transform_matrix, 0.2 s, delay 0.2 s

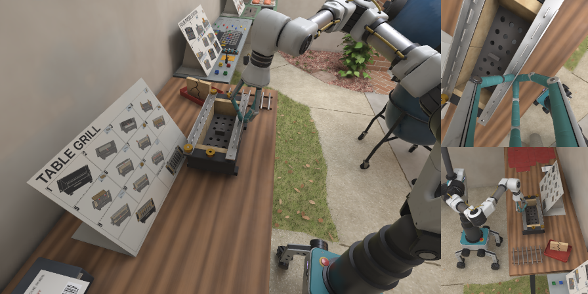R 566 -161 1001, 13 1 -99, -98 -13 -13, 0, tips 0 -5 198, 4 6 196, -4 6 196. Base. Camera 447 443 1462, 22 -68 -70, -94 -34 3
matrix: 0.130 -0.983 0.133 0.566 -0.992 -0.129 0.011 -0.161 0.006 -0.134 -0.991 1.001; gripper: 0.000; thumb: 0.000 -0.005 0.198; index: 0.004 0.006 0.196; middle: -0.004 0.006 0.196
base: 0.000 0.000 0.000

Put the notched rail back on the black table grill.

matrix: 0.133 -0.982 0.133 0.566 -0.991 -0.132 0.013 -0.160 0.004 -0.134 -0.991 0.992; gripper: 0.006; thumb: 0.000 0.012 0.190; index: -0.007 -0.004 0.190; middle: 0.007 -0.004 0.190
